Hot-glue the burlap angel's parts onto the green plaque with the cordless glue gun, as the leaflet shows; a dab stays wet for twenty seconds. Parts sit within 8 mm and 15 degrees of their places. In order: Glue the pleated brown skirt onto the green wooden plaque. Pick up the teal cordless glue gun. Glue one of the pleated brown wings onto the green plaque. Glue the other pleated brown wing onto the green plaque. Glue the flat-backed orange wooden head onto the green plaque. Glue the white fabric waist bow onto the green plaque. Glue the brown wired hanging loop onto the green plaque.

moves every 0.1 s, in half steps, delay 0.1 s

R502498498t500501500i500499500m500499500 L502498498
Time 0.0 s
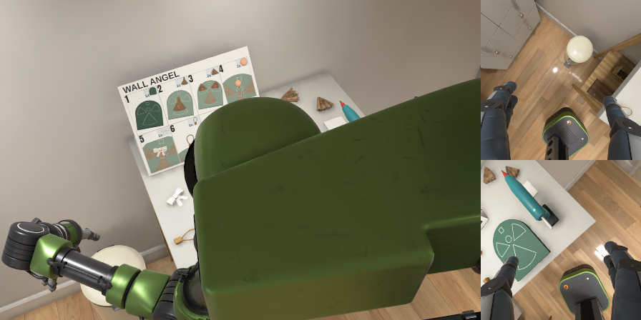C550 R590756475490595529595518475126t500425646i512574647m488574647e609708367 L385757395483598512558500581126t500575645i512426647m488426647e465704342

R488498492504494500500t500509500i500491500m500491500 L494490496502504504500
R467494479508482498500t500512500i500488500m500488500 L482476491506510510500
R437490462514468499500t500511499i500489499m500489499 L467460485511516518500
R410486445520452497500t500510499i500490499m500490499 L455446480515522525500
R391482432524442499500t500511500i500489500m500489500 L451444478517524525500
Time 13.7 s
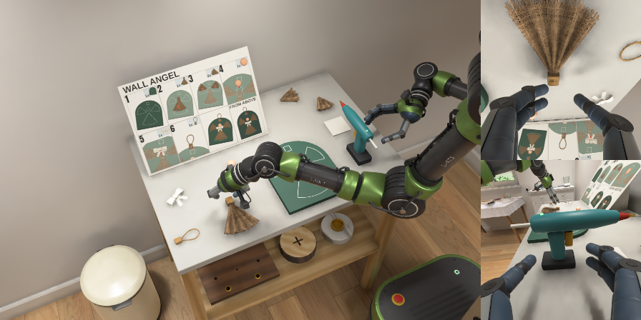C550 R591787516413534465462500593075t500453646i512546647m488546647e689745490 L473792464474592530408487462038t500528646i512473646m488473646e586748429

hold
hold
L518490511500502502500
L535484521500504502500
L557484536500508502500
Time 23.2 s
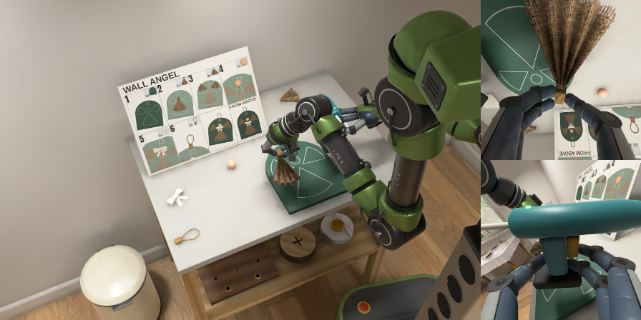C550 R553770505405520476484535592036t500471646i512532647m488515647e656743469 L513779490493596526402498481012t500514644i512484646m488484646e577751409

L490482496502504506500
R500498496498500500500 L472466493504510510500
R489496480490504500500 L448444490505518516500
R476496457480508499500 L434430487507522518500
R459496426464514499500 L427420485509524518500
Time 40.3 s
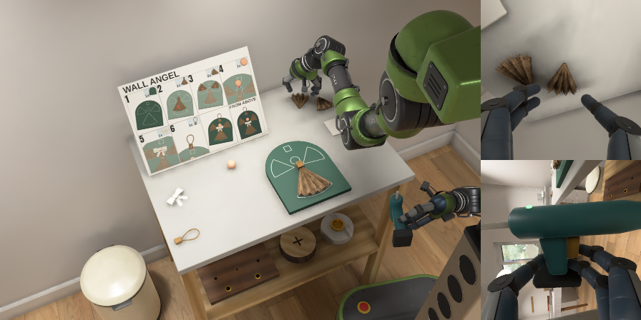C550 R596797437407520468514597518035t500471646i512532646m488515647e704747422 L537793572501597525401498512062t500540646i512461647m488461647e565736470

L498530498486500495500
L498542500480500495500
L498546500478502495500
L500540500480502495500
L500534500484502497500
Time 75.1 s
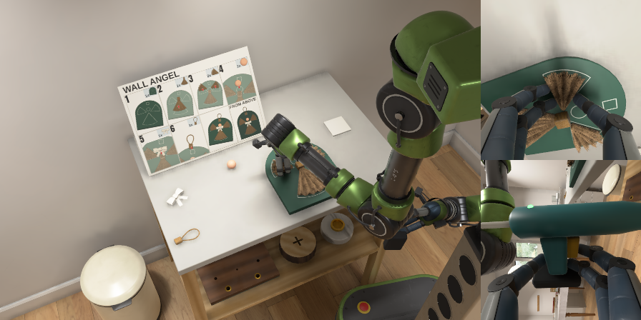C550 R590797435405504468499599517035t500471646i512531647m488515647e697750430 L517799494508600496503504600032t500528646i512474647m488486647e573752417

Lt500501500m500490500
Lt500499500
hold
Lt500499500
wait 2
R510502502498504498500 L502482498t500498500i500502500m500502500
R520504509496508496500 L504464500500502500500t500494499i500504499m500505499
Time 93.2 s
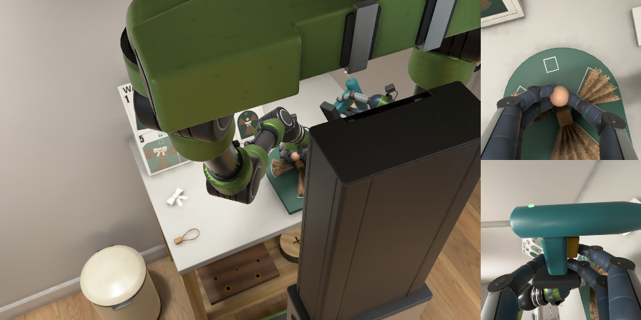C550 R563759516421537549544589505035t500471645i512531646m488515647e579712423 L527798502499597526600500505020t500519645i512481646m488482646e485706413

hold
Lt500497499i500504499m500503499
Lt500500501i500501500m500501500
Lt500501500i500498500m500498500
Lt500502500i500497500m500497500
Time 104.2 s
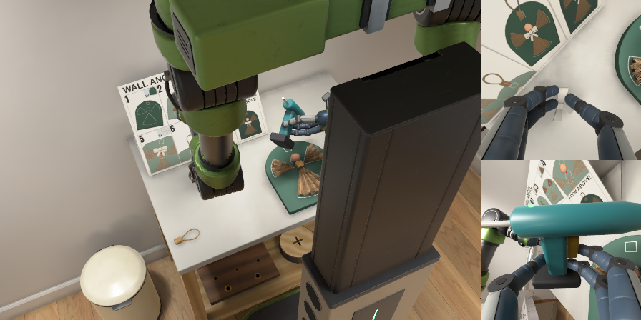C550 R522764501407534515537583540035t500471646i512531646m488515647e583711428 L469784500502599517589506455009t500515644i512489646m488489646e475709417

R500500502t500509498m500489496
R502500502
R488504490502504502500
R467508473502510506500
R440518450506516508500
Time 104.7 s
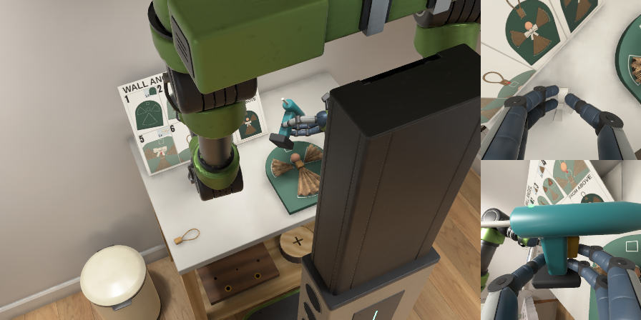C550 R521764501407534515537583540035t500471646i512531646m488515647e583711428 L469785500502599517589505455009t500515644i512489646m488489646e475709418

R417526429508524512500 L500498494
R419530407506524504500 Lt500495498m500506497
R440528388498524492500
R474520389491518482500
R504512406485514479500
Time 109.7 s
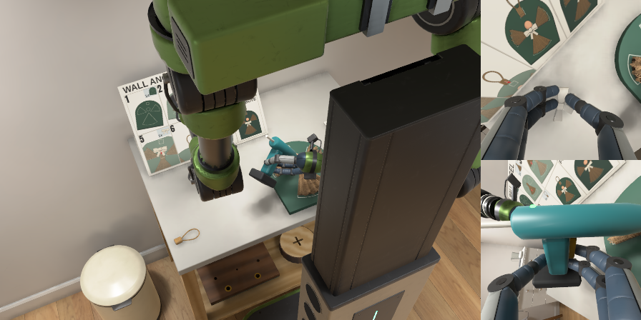C550 R508775476415542531550582528031t500473645i512526646m488515647e602706414 L469784500502599517589505455009t500515644i512489646m488489646e475709417

R496474506500500502500t500512497i500492498m500485494
R493454520498504508500t500511498i500492498m500486495
R488442558491510522500t500510498m500487495
R488442596487518536500t500509498i500492498
R501452630486526544500
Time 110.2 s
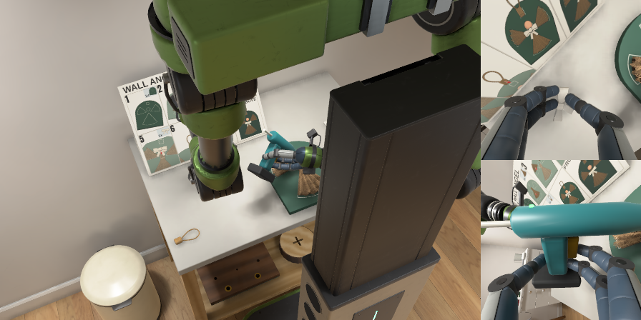C550 R507770478414539532548584526034t500471646i512530646m488515647e602706413 L469784500502599517589506455009t500515644i512489646m488489646e475709417

R523462645488532542500 Lm500506498
R550472648491536534500t500509498
R575478643493538526500 L506498498
R593486636493538514500i500492498 L530498497506508500500
R603492628494536506500 L562498496510518502500
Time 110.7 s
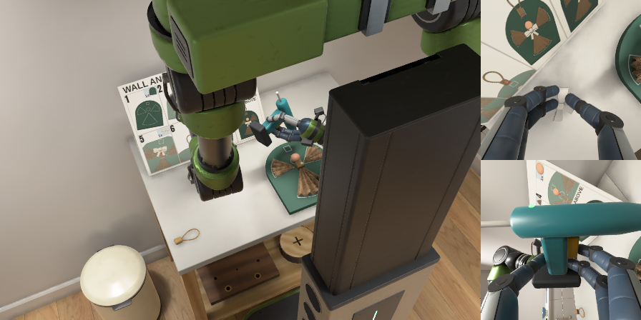C550 R512763506414520547528595512034t500471646i512530646m488515647e590710422 L468785500502599517589505455009t500515644i512489646m488489646e475709417

R609496624490530496500m500488495 L602498494518530503500
R611498624486526489500 L632496491520540503500
R609498622483522485500 L654494490520546501500
R604496616481520483500 L665494488516550499500
R588494597481516485500 L669494488508552498500
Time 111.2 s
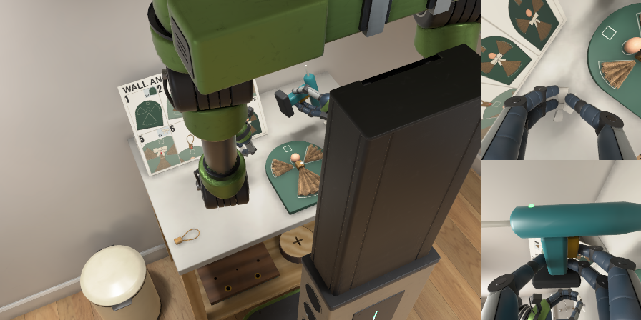C550 R534762533426526561531595497035t500471646i512531646m488515647e583712431 L491784499505596527577513438009t500515644i512489646m488489646e481711411

R571492575484514489500 L668494490500554498500
R546494546 L664492492492554498500
R525496521496506496500 L656492492486550499500
R510496506 L632494491484542499500
L602498492484532499500
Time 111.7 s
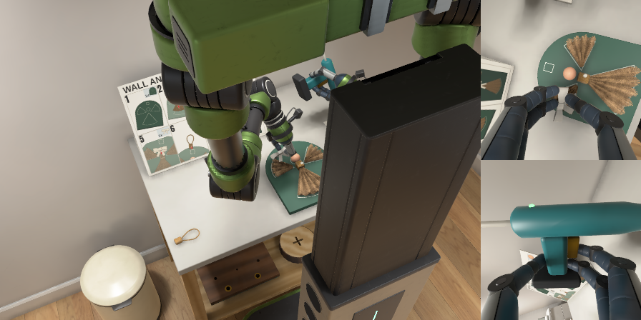C550 R546762546432536564536592487035t500471646i512531646m488515647e582712435 L520783498514596523554512416009t500515644i512489646m488489646e486709417

L564500492490520500500
hold
L510500496498504500500
L502498496
hold
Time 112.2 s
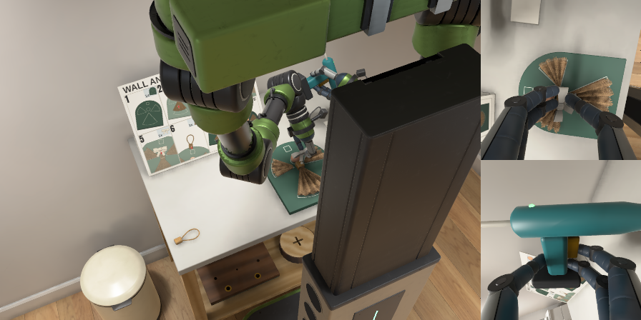C550 R546762546432536564537592487035t500471646i512531646m488515647e582712435 L534783497516598514541506409009t500515644i512489646m488489646e491707426

hold
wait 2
R498496496 L498500498
L496500498
R496496496
hold
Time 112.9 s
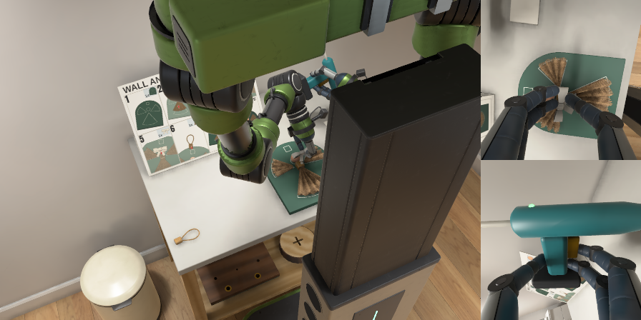C550 R546761546432536564537592487035t500471646i512531646m488515647e582712435 L534783497516598513541506409009t500515644i512489646m488489646e491707426

hold
hold
L500512498494498502500
L498524498488498506500
L498534498484496507500
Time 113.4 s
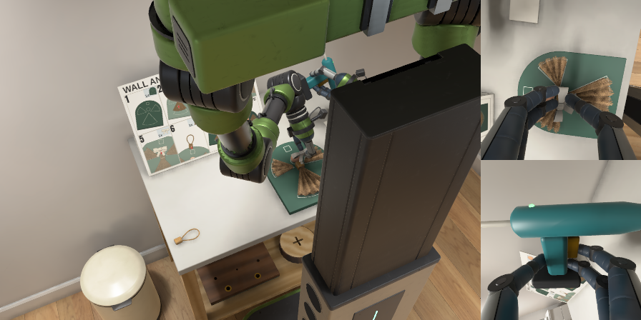C550 R546761546432536564537592487035t500471646i512531646m488515647e582712435 L533785497515598511541504409009t500515644i512489646m488489646e492706428

L498536498484496507500
L498534500486496507500
L498530498488496506500
L498526498488496506500
L498522496490496506500
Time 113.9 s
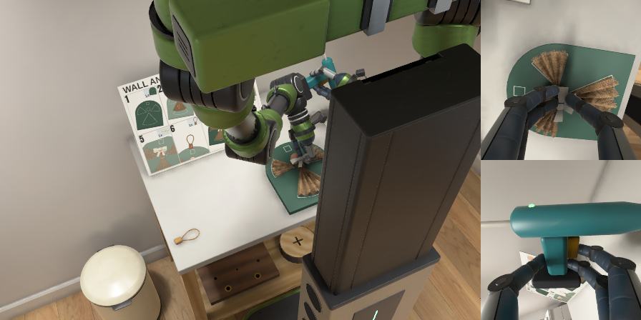C550 R546761546432536564537592487035t500471646i512531646m488515647e582712435 L533791497511599502543497410009t500515644i512489646m488489646e494702435

L500514498
hold
hold
hold
hold
Lt500496499i500504498m500504498
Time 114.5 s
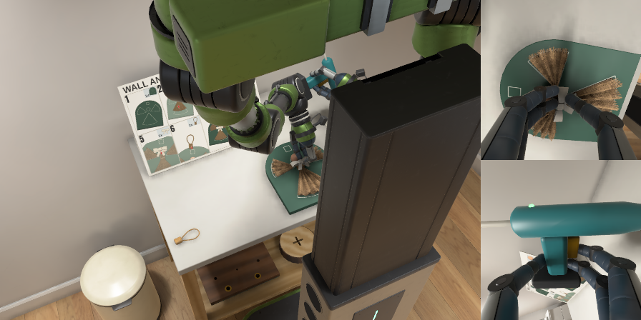C550 R546761546432536564537592487035t500471646i512531646m488515647e582712435 L533794497509600499545495411009t500515644i512489646m488489646e496699440

Lt500499500i500501500m500501500
Lt500501500i500499500m500499500
Lt500502500i500498500m500498500
Lt500503500i500496500m500497500
Lt500503500m500496500
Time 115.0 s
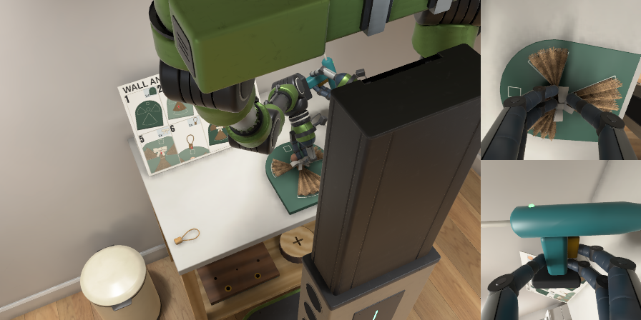C550 R546761546432536564537592487035t500471646i512531646m488515647e582712435 L533794497509600499545495411012t500517645i512487646m488488646e496699440

Lm500497500
Li500496500m500495500
Li500496500
hold
Lt500501501
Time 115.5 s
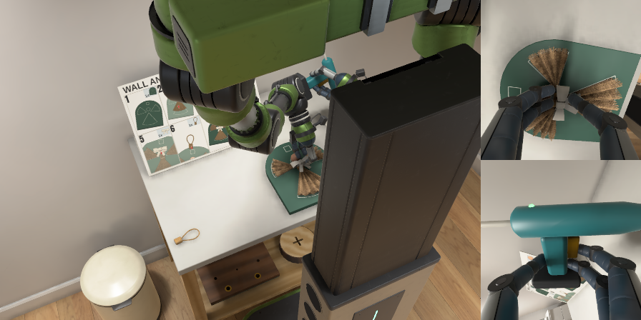C550 R546761546432536564537592487035t500471646i512531646m488515647e582712435 L533794497509600499545495411020t500520645i512482646m488482646e496699440

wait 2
L498480498t500506500i500494500m500494500
L494462498
L476448495504492498500
L448448490508482496500
L406458486514466493500
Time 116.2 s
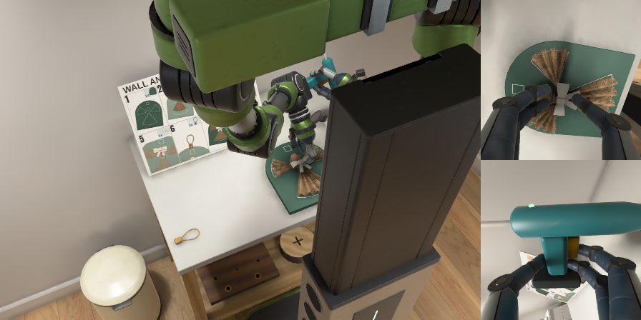C550 R546761546432536564537592487035t500471646i512531646m488515647e582712435 L532790497509600499545495411033t500526646i512476646m488476646e495701437

R494494496 L369470481520454493500
R474488489502492498500 L343474474524444493500
R447480480506486498500 L335470470524438493500
R413468467512476498500 L335464466524436495500
R388460456516470499500 L337458464522434497500
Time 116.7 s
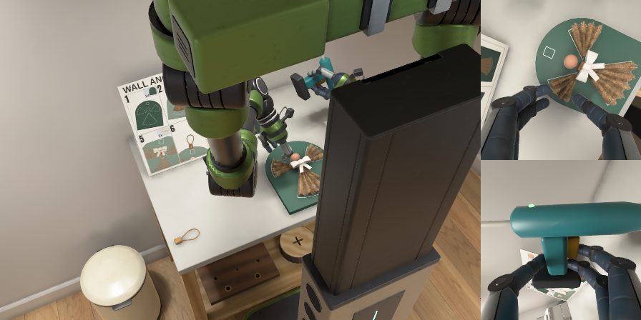C550 R541760545430535562538592490035t500471646i512531646m488515647e582712434 L506782494512598516572503431034t500526646i512475646m488475646e481711410

R370452447518468497500 L339452462520434499500
R360450443518468497500 L339448460518434501500
R354446440518470495500 L341446460516432503500
R352446440518470495500 L341448460514430503500
R352446438518472495500 L343448462512430502500
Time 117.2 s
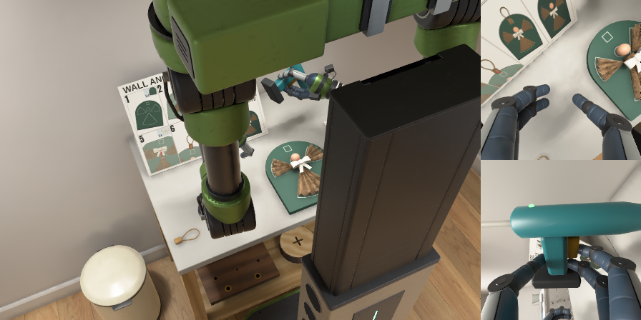C550 R518752536420531551540591506035t500471646i512531646m488515647e584712432 L477774488503595531593508465034t500526646i512475646m488475646e482712394

R352446438518474495500 L341450462510430502500
R352446438520474493500 L341450462508430504500
R352444440520474493500 L339454462506430502500
R352444440520472493500 L339456462504428502500
R352444442520470495500 L337458464504428500500
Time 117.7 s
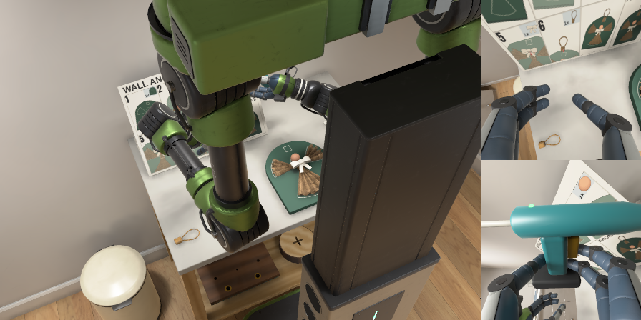C550 R489742524414530540542587525035t500471646i512531646m488515647e585712435 L446764481487593535599510512034t500526646i512475646m488475646e486712389

R356446442520468495500 L337456464502430500500
R364450447518466497500 L337456464502430498500
R386456454516470497500 L337456464504430498500
R411464463512474496500 L339454462504432496500
R445476474 L345452460506434494500
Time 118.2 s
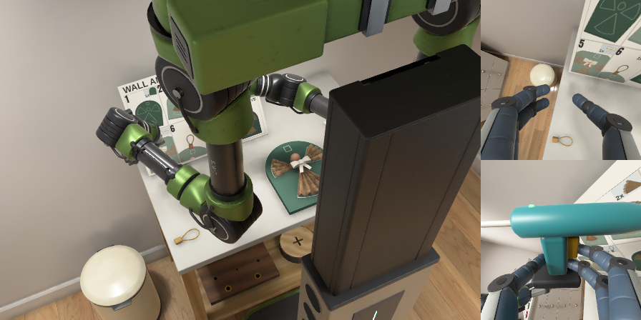C550 R461733513408529526538582544035t500471646i512531646m488515647e577712445 L414756474473592527583507556034t500526646i512475646m488475646e482712396

L355450460506438494500
R492492494502496500500 L379454465506446494500
L407460470504458496500
L443474480502474498500
hold
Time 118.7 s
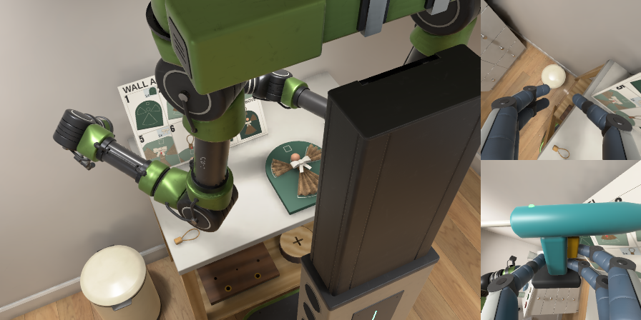C550 R454730510406529520535580549035t500471646i512531646m488515647e573711448 L387747467468593519555501584034t500526646i512475646m488475646e470711402

hold
hold
hold
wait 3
R506498500i500492499 L506496500
hold
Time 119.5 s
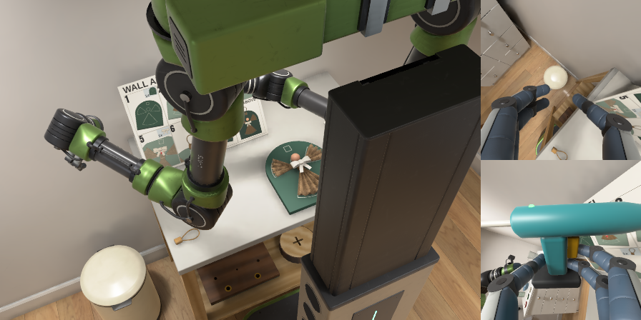C550 R454730510406529520535580549035t500471646i512531646m488515647e573711448 L383746466467593517550501587034t500526646i512475646m488475646e468711403

hold
hold
L504498498
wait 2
B498498502
B492491506
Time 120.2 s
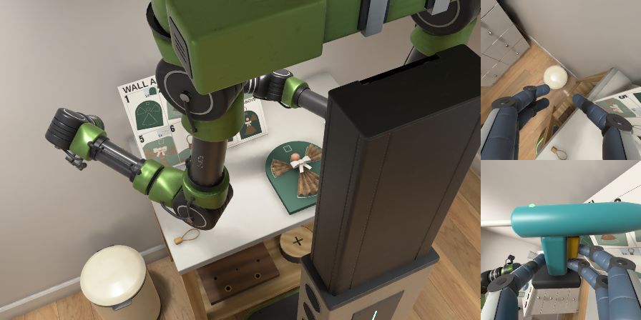C550 R454730510406529520535580549035t500471646i512531647m488515647e574711448 L383746466467593517550501587034t500526646i512475646m488475646e469711402

B483481512
B475471519
B468463525
R516492495 B462457529
B458452532
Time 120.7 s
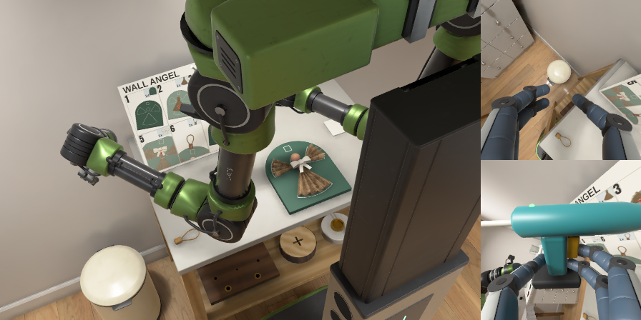C550 R464730500405529514532580551035t500471646i512531647m488515647e585711445 L396746451466593515544501590034t500526646i512475646m488475646e483711394

B457450533
B458450533
B460453531
B464457529
B469464524
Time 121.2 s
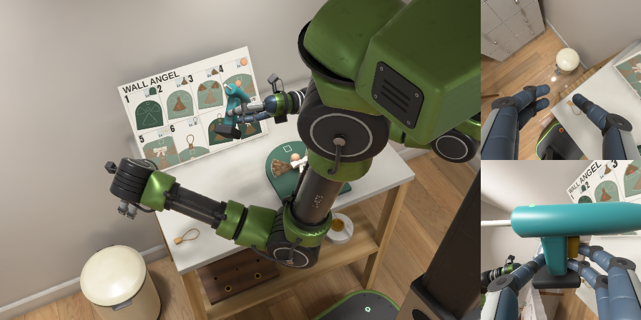C550 R486730481404529503526580554035t500471646i512531647m488515647e611711442 L423745425465593512534501594034t500526646i512475646m488475646e515711379

B476473519
B484482512
B493491506
B499492501
B500484500
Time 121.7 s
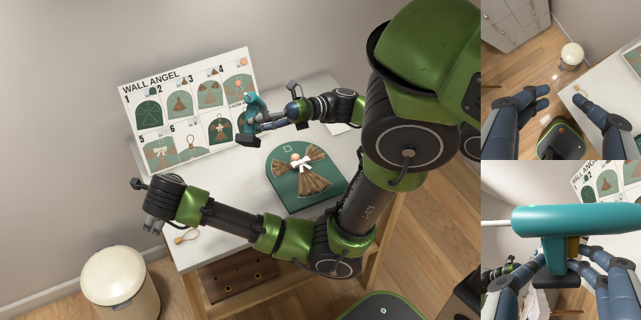C550 R496729474404529498523580556035t500471646i512531647m488515647e625711441 L437745415464593510529501596034t500526646i512475646m488475646e533711372

B498470500
B497456500
B496445500
B496438500
B496435500
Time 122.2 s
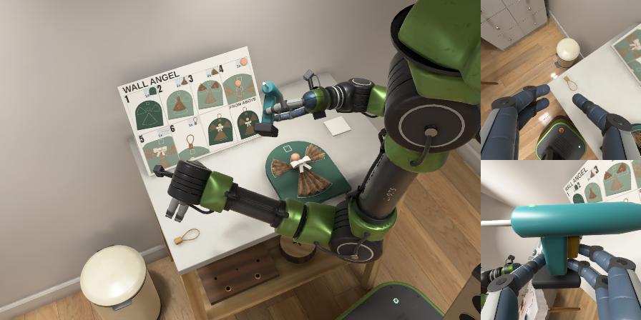C550 R512730485404529498523580556035t500471646i512531647m488515647e639711450 L452746426464593510529501596034t500526646i512475646m488475646e547711382

B496435500
B496438500
B497445500
R498498494 B497453500
B498464500
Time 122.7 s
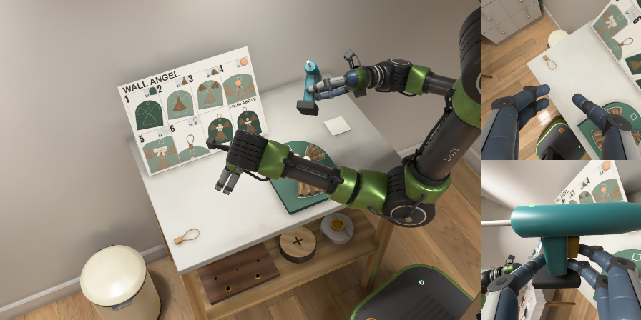C550 R539730503404529498523580556035t500471646i512531647m488515647e666711468 L479745444464593509529501596034t500526646i512475646m488475646e574711399

B498476500
hold
hold
hold
hold
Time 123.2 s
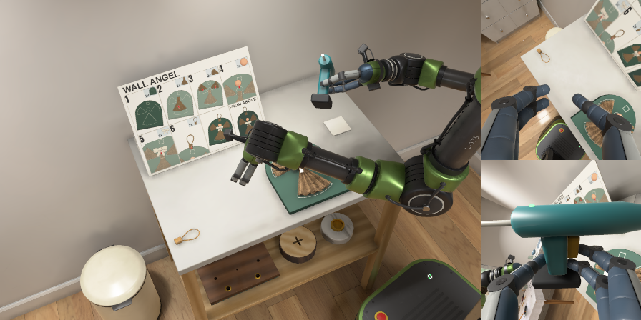C550 R546730507404529498523580556035t500471646i512531647m488515647e675711473 L486745448464593510529501596034t500526646i512475646m488475646e583711405

hold
hold
hold
hold
hold
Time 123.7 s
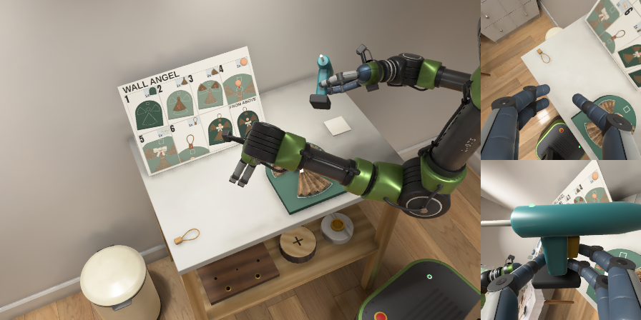C550 R546730507404529498523580556035t500471646i512531647m488515647e675711473 L486745448464593510529501596034t500526646i512475646m488475646e583711405

hold
Rm500489496
hold
hold
hold
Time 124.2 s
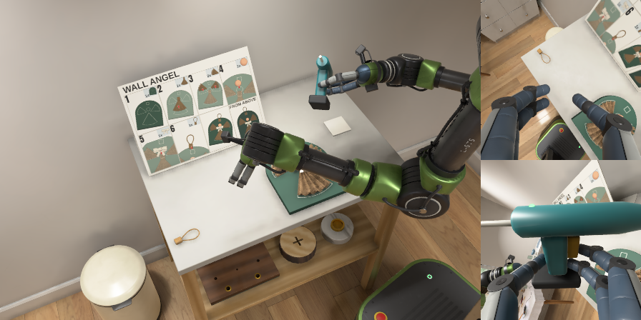C550 R545730506404529498523580556035t500471646i512531647m488515647e675711473 L486746447464593510529501596034t500526646i512475646m488475646e583711405

R504500500 L504500500
R504510500e498512502 L502510500e498512500
R502522498e498526502 L502524498e498526500
R502540498e500542500 L502540498e498542500
R502554498e498552502 L502554498e500552500
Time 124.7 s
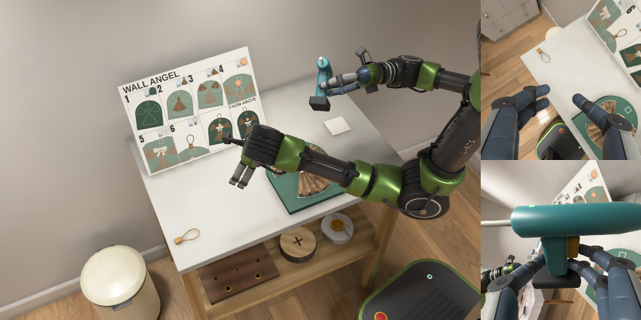C550 R545732507404529498523580556035t500471646i512531647m488515647e675712473 L486748448464593510529501596034t500526646i512475646m488475646e583712405

R504566500e496556502 L504566500e502556500
R504566500e496556502 L504566500e500558500
R504562500e498556502 L504562500e500558500
R504556500e498558502 L502558500e498558500
R502554498e498558500 L502556498e498558500
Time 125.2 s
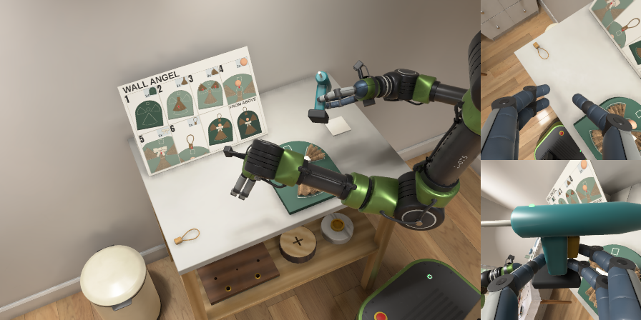C550 R545745507404529498523580556035t500471646i512531647m488515647e675723474 L486760448464593510529501596034t500526646i512475646m488475646e583723405

R502554498e498558500 L502556498e498558500
R502552498e500558500 L502552498e498558500
R504554500e498558500 L504554500e498558500
R504554500e500558500 L504554500e498558500
R504554500e500558500 L504554500e498558500
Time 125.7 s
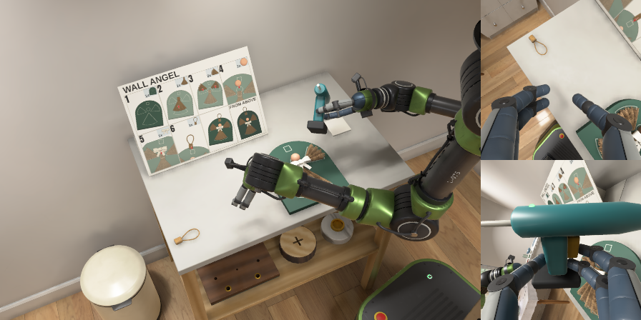C550 R545756507404529498523580556035t500471646i512531647m488515647e675734474 L486772447464593510529501596034t500526646i512475646m488475646e583734405

R504556498e498558500 L502556500e498558500
R502554498e498558500 L502554498e498558500
R502552498e500558500 L502552498e498558500
R502544500e500558500 L502544498e496558502
R504530500e500546500 L502530500e496546502
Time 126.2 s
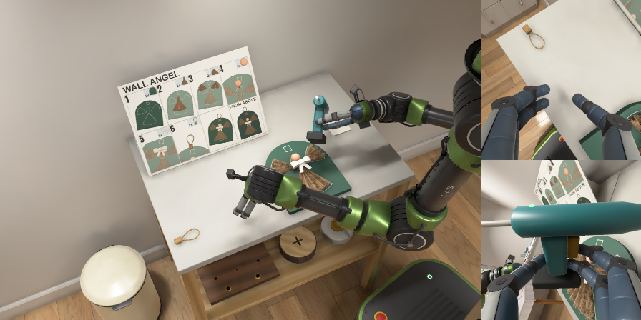C550 R545767506404529498523580556035t500471646i512531647m488515647e675745473 L486783447464593510529501596034t500526646i512475646m488475646e583745405

R504516500 L502516500
hold
hold
hold
R484496487496490500500 L476502493504488498500
R463492475492478502500 L447506484508474498500
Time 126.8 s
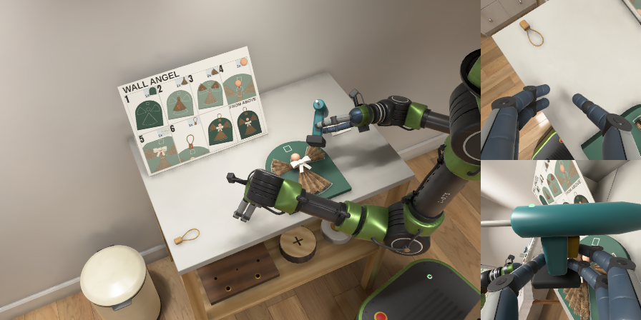C550 R545770507404529498523580556035t500471646i512531647m488515647e675751473 L486786447464593510529501596034t500526646i512475646m488475646e583751405

R433486459488462502500 L405510474512456494500
R412486447486450501500 L375516465516442493500
R404490438480446495500 L351518458516432491500
R408498434474448489500 L344518456516428489500
R430506443475460485500 L346516454513428486500
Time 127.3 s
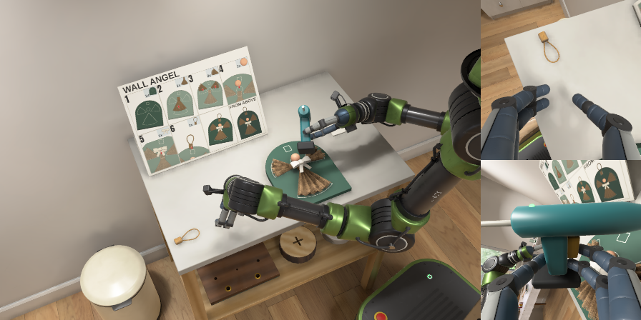C550 R533769499408527474510584553035t500471646i512531647m488515647e659747482 L468788443466594507501493600034t500526646i512475646m488475646e571748406

R454512454479472483500 L358512457511430484500
R479510473486484487500 L383512464509442486500
R493504486492492494500 L415512473504454488500
L451510482502472494500
hold
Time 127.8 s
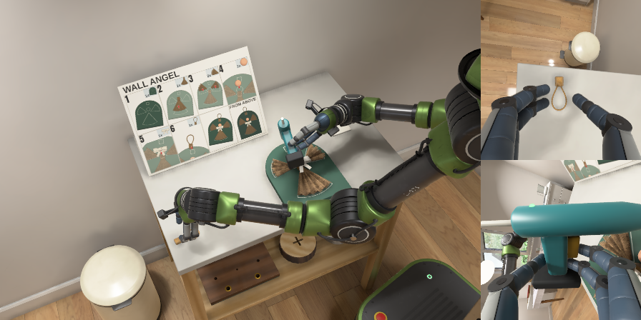C550 R523771490417530452508590543035t500471646i512531647m488515647e643739488 L442792435474597501459488590034t500526646i512475646m488475646e550739408

R504498500 L494500496500494500500
L500498498
hold
hold
R504508500 L502514500498500492500
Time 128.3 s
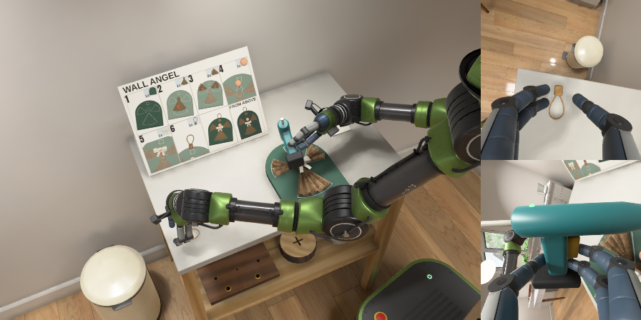C550 R523771490418530452508590542035t500471646i512531647m488515647e643739488 L438793434476597499453489587034t500526646i512475646m488475646e546737408

R506518500 L500530500497500486500
R506524502 L500542502497500480500
R504524502 L500544502497500478500
L500540502497500480500
R504506500 L502532500497500484500
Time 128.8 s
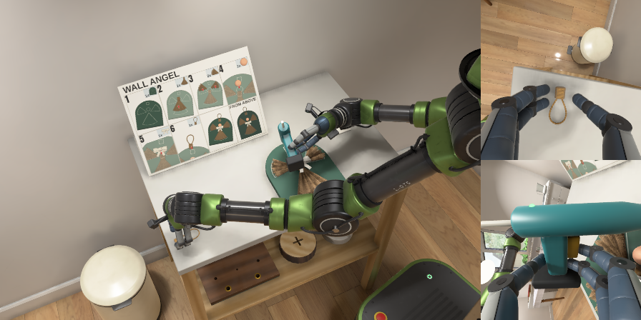C550 R523775490418530452508590542035t500471646i512531647m488515647e641738489 L438800434486599497452496587034t500526646i512475646m488475646e541733409

L502520500496500490500
hold
hold
hold
hold
